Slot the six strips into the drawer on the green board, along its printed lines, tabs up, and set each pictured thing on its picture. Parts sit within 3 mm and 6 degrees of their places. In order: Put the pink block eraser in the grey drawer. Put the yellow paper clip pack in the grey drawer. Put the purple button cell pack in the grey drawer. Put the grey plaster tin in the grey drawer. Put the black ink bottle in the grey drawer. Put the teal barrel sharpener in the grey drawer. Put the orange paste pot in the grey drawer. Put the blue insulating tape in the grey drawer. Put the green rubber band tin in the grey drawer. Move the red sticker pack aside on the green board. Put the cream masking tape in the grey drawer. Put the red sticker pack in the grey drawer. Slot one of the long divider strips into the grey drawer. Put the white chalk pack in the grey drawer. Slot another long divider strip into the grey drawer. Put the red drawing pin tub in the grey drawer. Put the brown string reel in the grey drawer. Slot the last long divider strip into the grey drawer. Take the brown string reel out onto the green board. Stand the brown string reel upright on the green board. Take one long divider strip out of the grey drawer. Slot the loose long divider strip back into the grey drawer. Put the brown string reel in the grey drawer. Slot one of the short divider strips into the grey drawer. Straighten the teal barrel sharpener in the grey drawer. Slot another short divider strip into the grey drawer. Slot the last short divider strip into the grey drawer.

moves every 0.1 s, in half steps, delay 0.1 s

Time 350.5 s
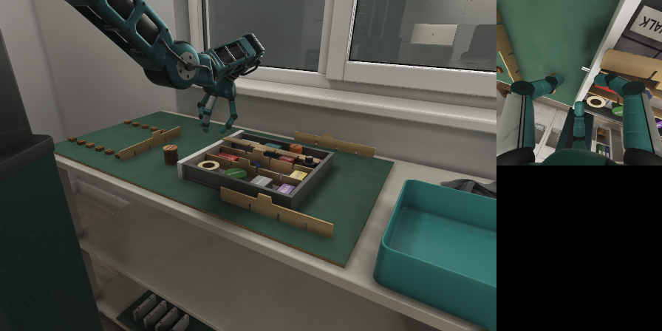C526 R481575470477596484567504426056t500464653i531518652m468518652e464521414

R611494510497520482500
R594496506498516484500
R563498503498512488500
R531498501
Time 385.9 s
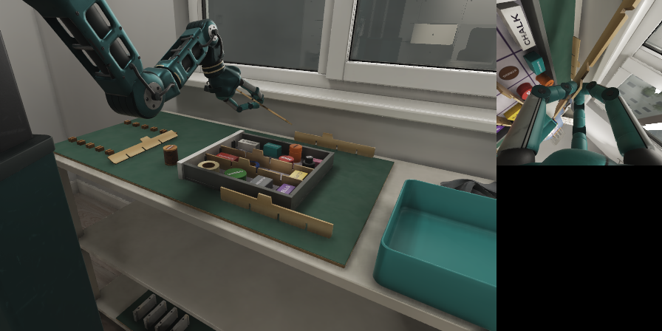C526 R508557475577556530557418506000t500488652i505503651m494503652e447536404

R528478473532558536500
R524482474532560536500
R520488475530560536500
R517494477527560534500
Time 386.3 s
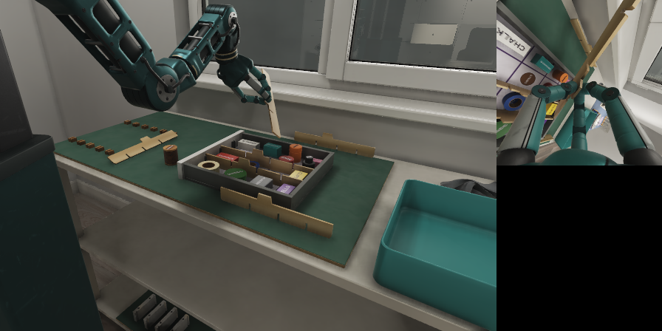C526 R514554469570570513569438462000t500488652i505503651m494503652e454533406

R515502480527562534500
R511508482527564534500
R510510484525564535500
R506512487523562535500
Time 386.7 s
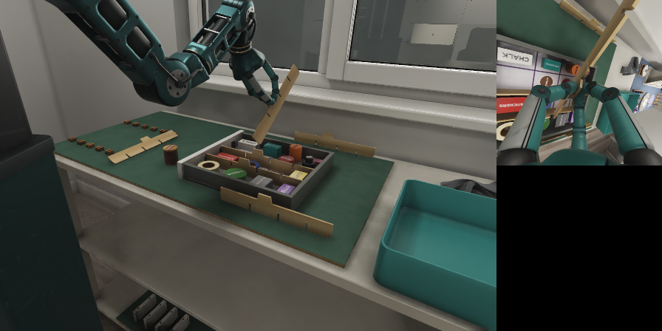C526 R516555464551586499552469421000t500488652i505503651m494503652e459531405

R504510489523562535500
R503510491523564535500
R501510494521564535500
R500510498519564536500
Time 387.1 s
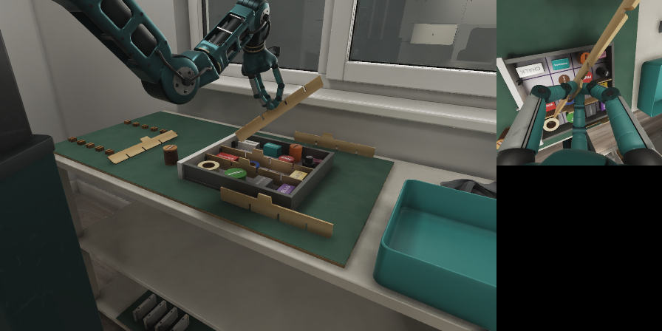C526 R516557462529596496521490403000t500488652i505503651m494503652e463529404

R498512500518566536500
R498518502516566536500
R499528504516564536500
R499550504513558534500
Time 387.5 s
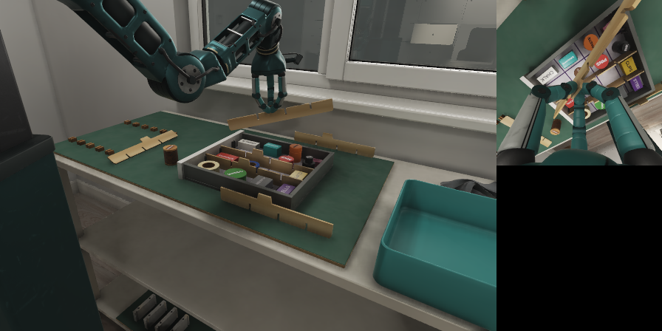C526 R515561463502600500476501403000t500488652i505503651m494503652e466528402

R499570504510552529500
R498564502507532517500
R500542500503514508500
R498520500
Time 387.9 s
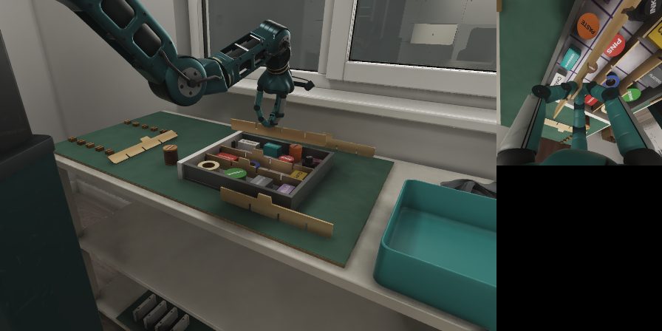C526 R515573464486599509449500414000t500488652i505503651m494503652e466530400

hold
hold
hold
hold
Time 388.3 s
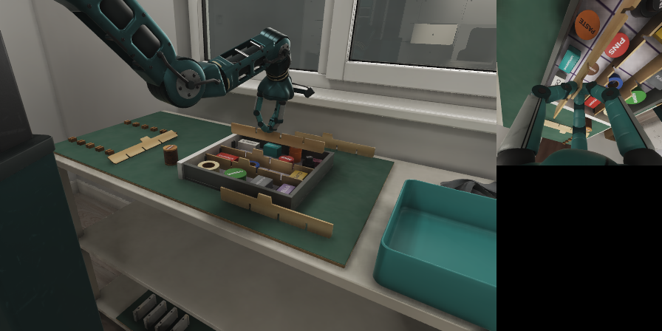C526 R514574464485599509448500415000t500488652i505503651m494503652e466530400

R500500500
Re500488500
R500502500e498478498
Re498470498
Re498470498
R500500500e498466498
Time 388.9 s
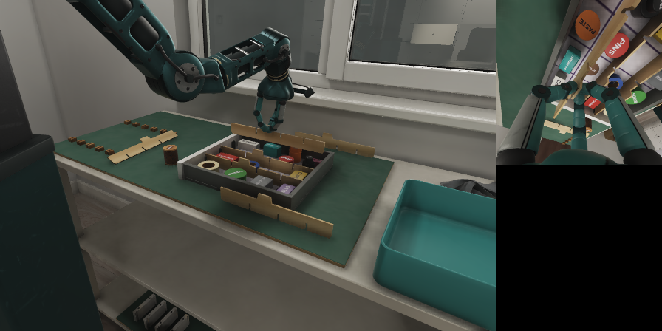C526 R515575464485599509448500415000t500488652i505503651m494503652e465525400

R500500500e498462498
Re498460498
Re500462500
Re500468500
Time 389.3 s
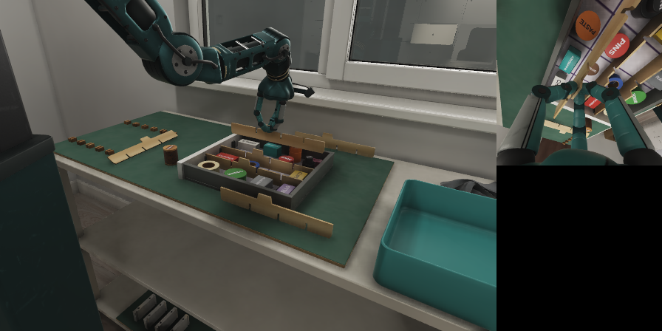C526 R515575464485599509448500414000t500488652i505503651m494503652e465517399

R500498500e500474500
Re500482500
hold
hold
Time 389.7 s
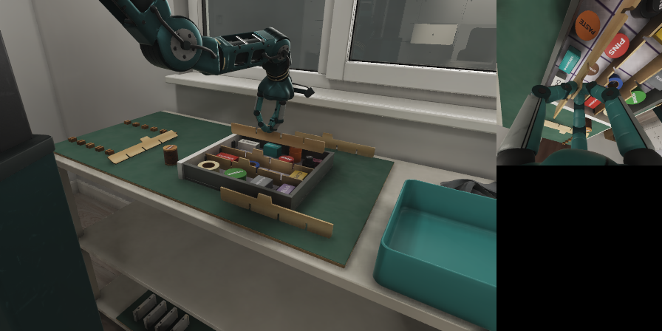C526 R515574464485599509448500414000t500488652i505503651m494503652e465513399

hold
hold
R506498499490504500500
R510498499484506498500
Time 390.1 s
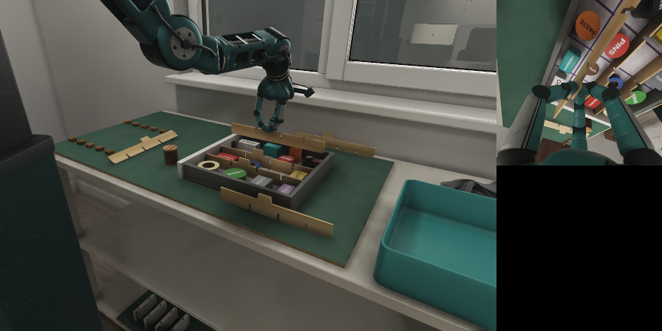C526 R515574463485599507447498415000t500488652i505503651m494503652e465512400

R508500501486504498500
R502508500
R500510500
R500512498
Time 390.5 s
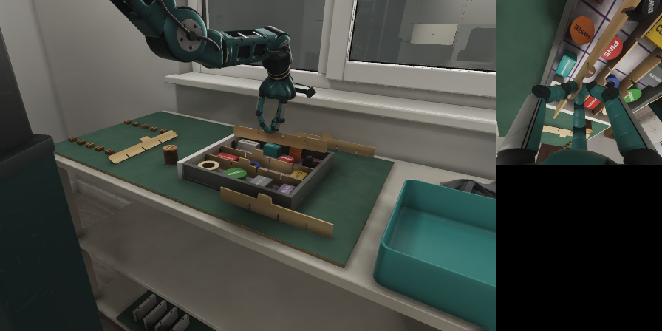C526 R516576463486599501446493416000t500488652i505503651m494503652e467510403

R496510501
R494508503
R494510503
R498514500502500502500
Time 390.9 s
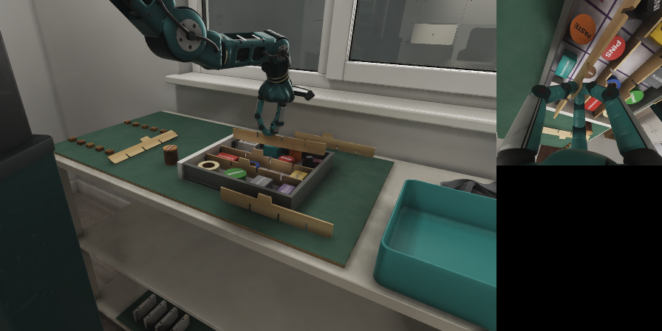C526 R515578464486599501446493416000t500488652i505503651m494503652e466510403

R502516500
R504516497502500502500
R504518497502500502500
R502524498
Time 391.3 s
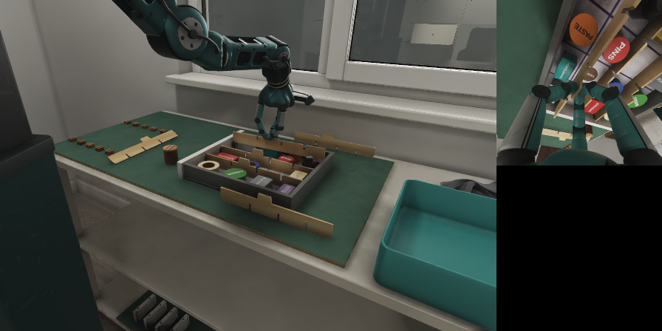C526 R515581463485599502446493416000t500488652i505503651m494503652e468509403

R504524499
R504524497
R504518497
R503520495i477487482
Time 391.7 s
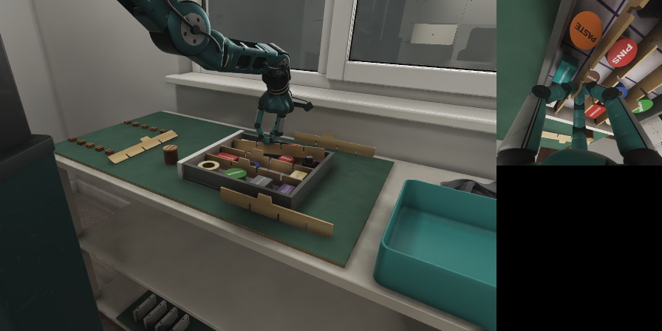C526 R515584464485599503446495416000t500488651i505503650m494503652e469507404

R503520495
hold
Rt500519489
hold
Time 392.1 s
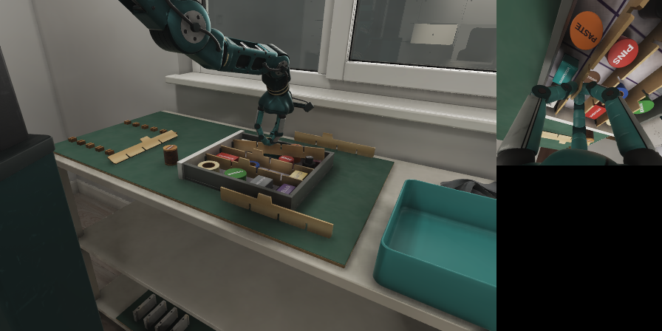C526 R515585464485599504446495416000t500488651i505503650m494503652e469507405

hold
R503516495
R501514496
R502508498
R500502500
R500498500
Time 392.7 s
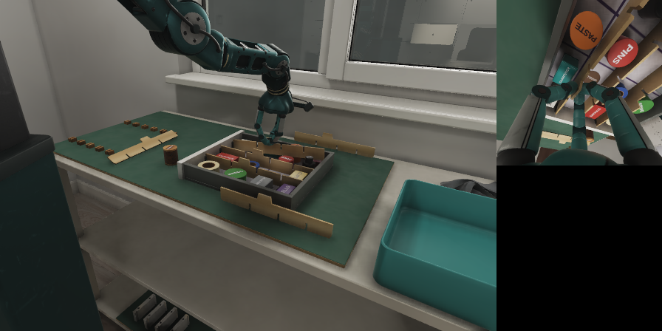C526 R515584464485599503446494416000t500488651i505503651m494503652e469508404

R500492498502500500500
R498488498506500499500
R498486498
R498486498505500503500
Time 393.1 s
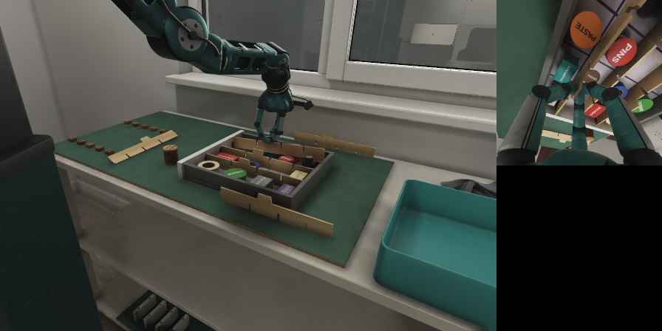C526 R515583464485599505446496416000t500488651i505503651m495503652e467510402

R500488500505500505500
R500492500
R500496500503500504500
R500498500
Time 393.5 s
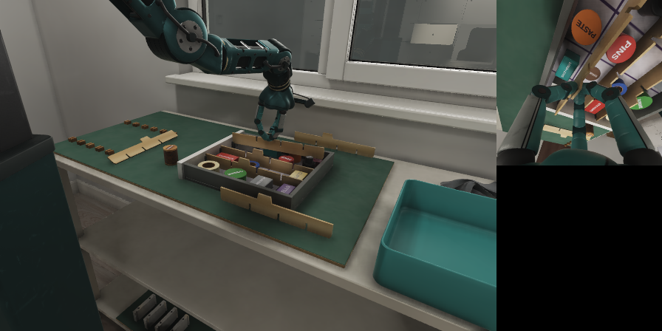C526 R515581464482598508446497416000t500488651i505503651m494503652e467510401

hold
hold
R500500500
hold
R500502498502502500500
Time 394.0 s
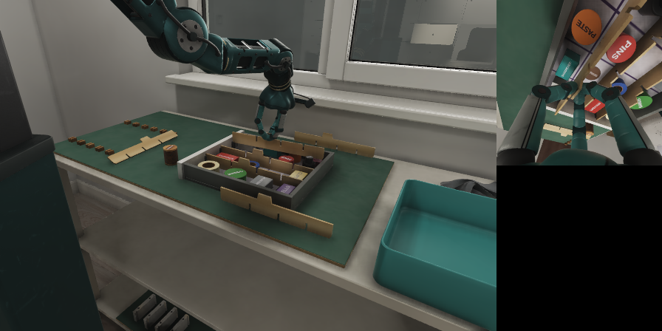C526 R515581464482598508446497416000t500488651i505503651m494503652e468510401

R498506498504502501500
R498508498
R500506498502500502500
R500506498
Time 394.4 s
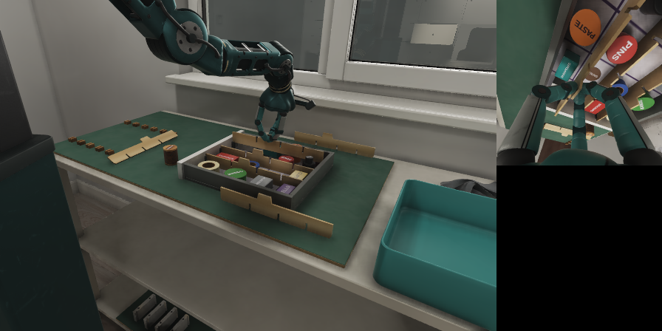C526 R515582464481598510445498416000t500488651i505503651m495503652e468511401

hold
R500504500
R500504502500500502500
R500504502
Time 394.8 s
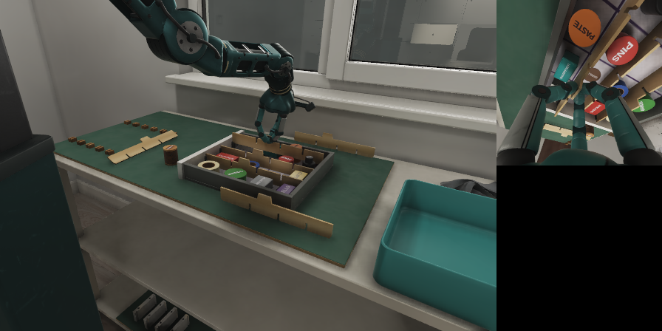C526 R515583463481598510446498416000t500488651i505503651m495503652e468510401

R500506500502500502500
R500508498502500502500
R500508498
R500504500
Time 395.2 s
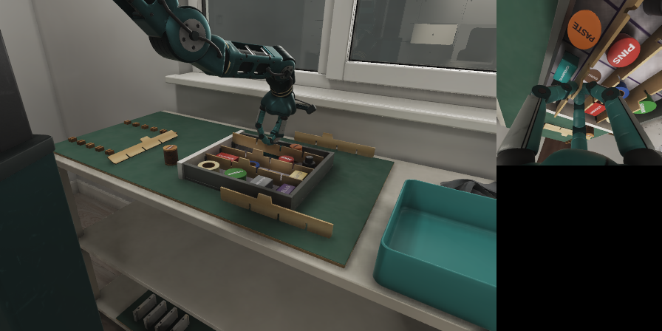C526 R515584463479597511446498416000t500488651i505503651m495503652e469509401

hold
hold
R498506500
R498510502497500496500
R498512502
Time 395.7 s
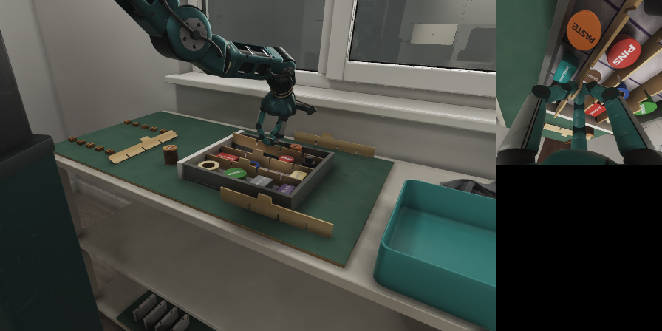C526 R515585463480597511445498416000t500488651i505503651m495503652e469509401

R498512502497500494500
R498512500
R498512500497500496500
R498508500
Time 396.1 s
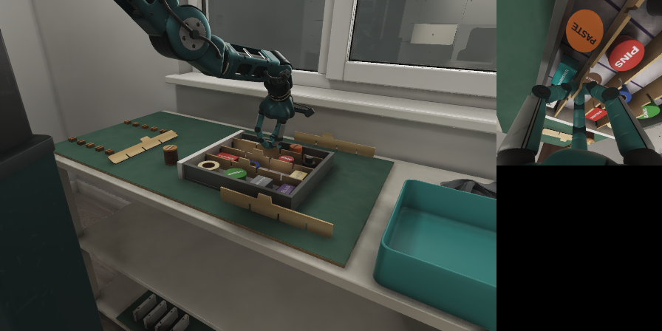C526 R515588463482598510445498416000t500488651i505503651m495503652e469509402

R498504502
hold
hold
Rt500515492i482490487m519489486
Rt500505498i493496496m507496496
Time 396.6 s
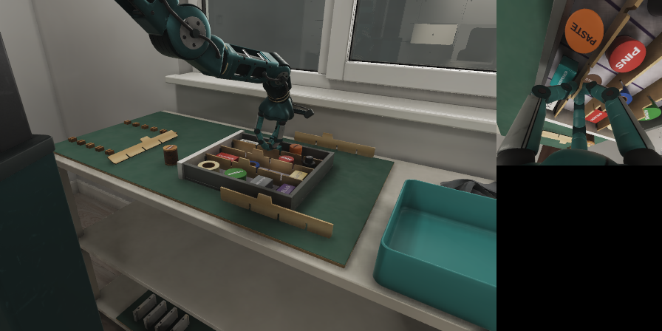C526 R515588464483598509445498416000t500488651i505503651m495503652e469509402

Rt500499500i501500500m499500500
Rt500499500
R500504500t500499500i501501500m499501500
Rt500498499i501501499m499501499
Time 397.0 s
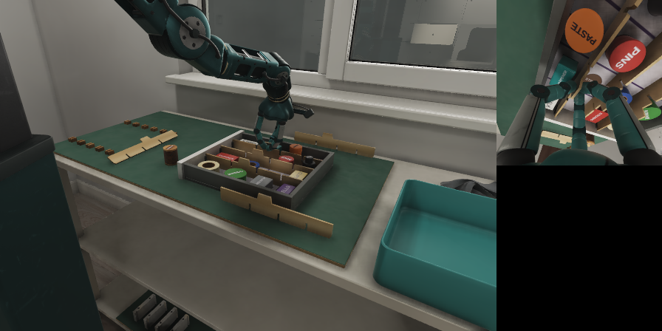C526 R515588464483598509445498416004t500486652i507504652m492504652e469509402

Rt500496499i502501499m498501499
Rt500496500i503501500
Rm498501500
Rt500497501
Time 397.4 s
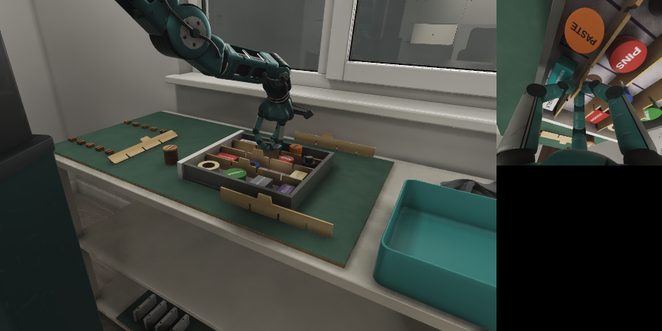C526 R515589464483598509445498416009t500484651i509505651m490505651e469509402

R500498500
R500494500i499500500
R500488500t500500501
R500474500t500501500i503502500m497502500
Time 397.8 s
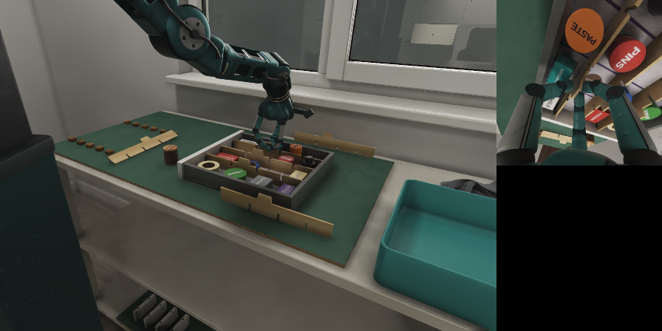C526 R515587464483598509445498416011t500481652i509505651m490506652e468509402

R496458501t500502501i504502501
R484444504500496498500t500502501i504502501m497502501
R467442509501490496500
R436462516503482493500t500501500i502501501
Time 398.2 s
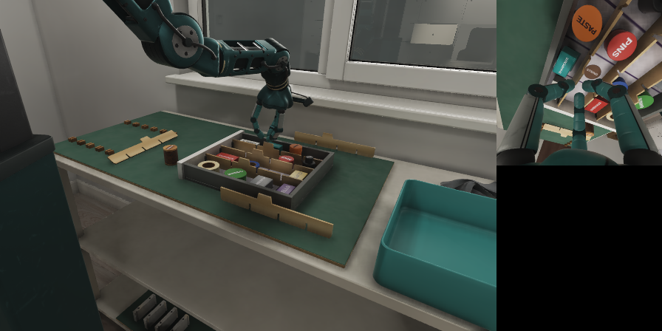C526 R511576465485598509449501414015t500484653i513508652m486508652e463514399

R408486520505476493500
R392498518505470491500
R389500515507468491500
R388498509507468491500
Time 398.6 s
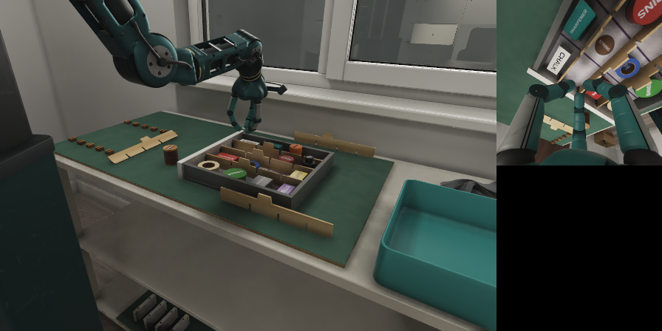C526 R492575468490599510466506406015t500484652i514508653m486508652e450522394

R389498504507470491500
R391498498507468491500
R390498492507468493500
R391498486509466493500
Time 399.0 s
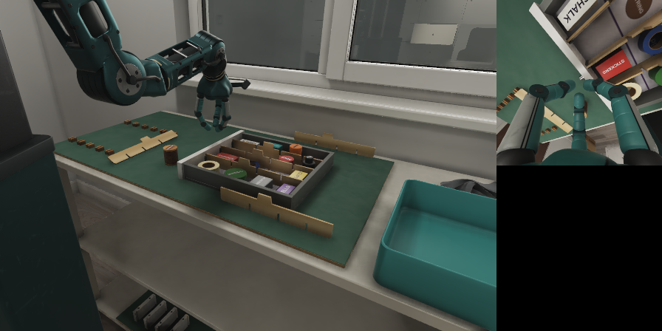C526 R466574467494599514491513401015t500484652i514508653m486508652e438528386

R392498480509466493500
R397498475509466493500
R407498474509470493500
R434500480507478495500
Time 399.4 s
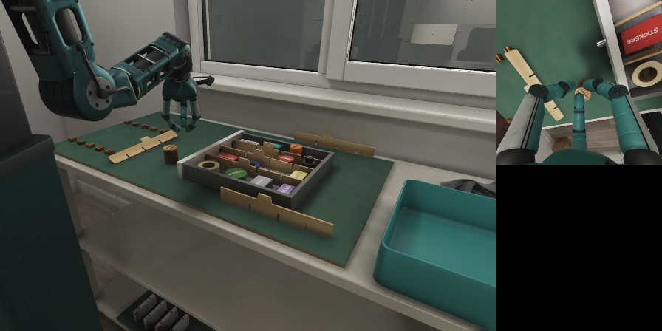C526 R448574463497598519512519403015t500484652i514508653m486508652e429531374

R460500488504486497500
R483500494
hold
hold
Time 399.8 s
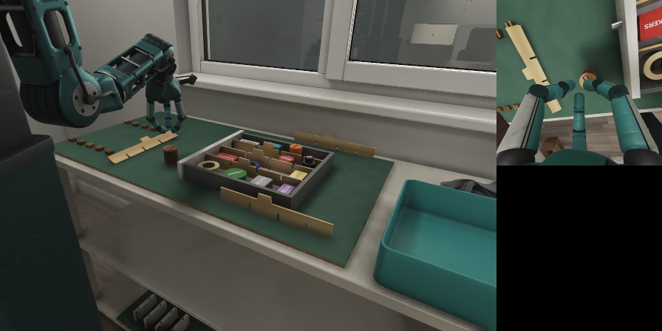C526 R443574461497598520518520404015t500484652i514508653m486508652e427531371

hold
hold
Re500506502
Re501516504
R500498502e501526506
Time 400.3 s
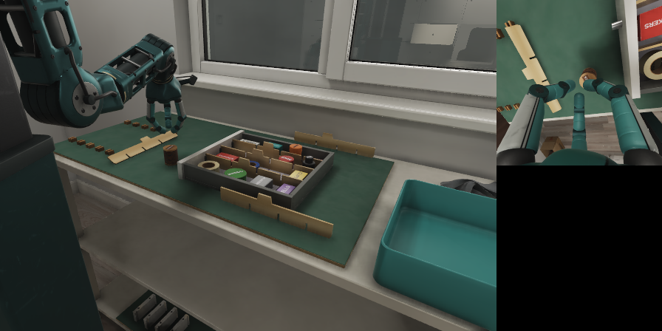C526 R443574461497598520518520404015t500484652i514508653m486508652e428533371

Re503532508
Re503536508
Re503538510
Re504540512
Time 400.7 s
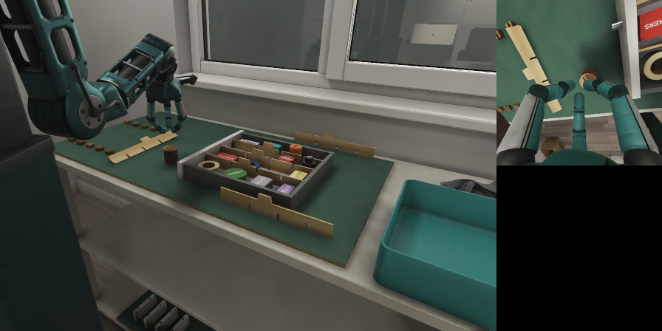C526 R443574461497598520518521404015t500484652i514508653m486508652e428540373

Re504538512
R500500500e504534512
Re503526510
R500502500e503520508
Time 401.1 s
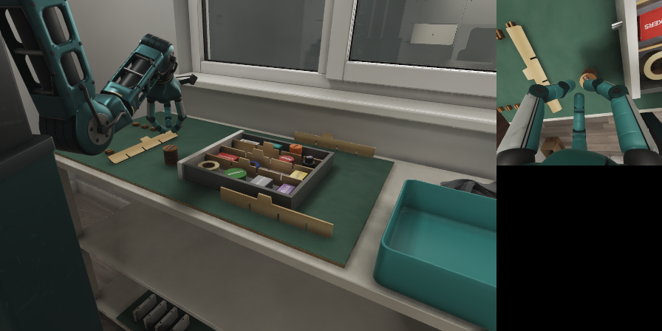C526 R443574461497598520518521404015t500484652i514508653m486508652e429546375

Re503512504
hold
hold
hold
